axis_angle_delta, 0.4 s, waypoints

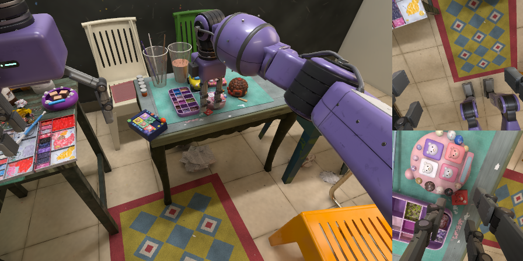R 836 -261 57, 0 0 -100, -99 -11 0, 37. L 598 94 251, 0 0 -100, 0 -100 0, 128. Camera 289 -27 494, 67 -24 -70, -33 -94 0

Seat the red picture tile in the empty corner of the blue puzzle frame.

right position: 0.0 0.0 -2.6; rotation: -0.01 -0.98 0.18 0.1
left position: 0.0 0.0 0.0
